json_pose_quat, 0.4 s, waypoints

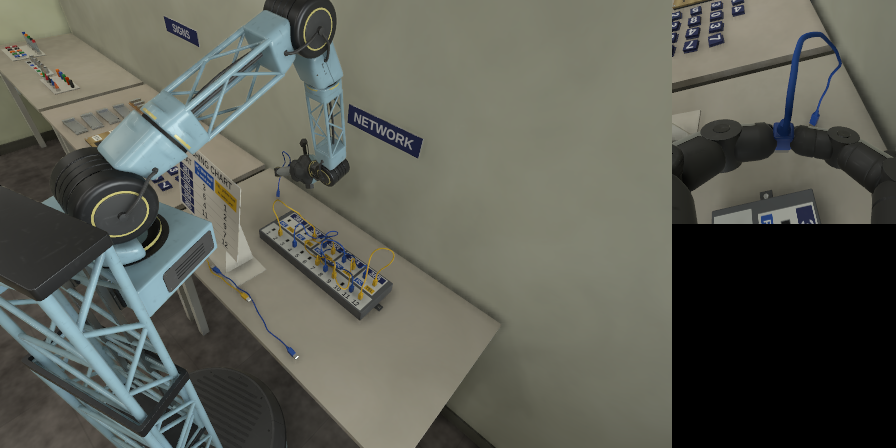R 724 21 251, 36 79 -50, 84 -51 -19, 8, tips 0 -17 156, 30 98 175, 0 14 159, -30 95 176. Base. Camera -250 -558 1050, 68 26 -69, 41 -91 6
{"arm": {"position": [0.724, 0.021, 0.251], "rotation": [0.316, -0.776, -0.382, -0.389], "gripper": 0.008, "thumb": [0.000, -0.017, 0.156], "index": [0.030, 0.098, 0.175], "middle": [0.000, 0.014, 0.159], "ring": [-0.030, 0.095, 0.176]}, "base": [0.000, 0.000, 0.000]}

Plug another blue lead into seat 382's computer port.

{"arm": {"position": [0.670, -0.069, 0.176], "rotation": [0.291, -0.741, -0.462, -0.390], "gripper": 0.000, "thumb": [0.000, -0.005, 0.149], "middle": [0.000, -0.009, 0.144]}}
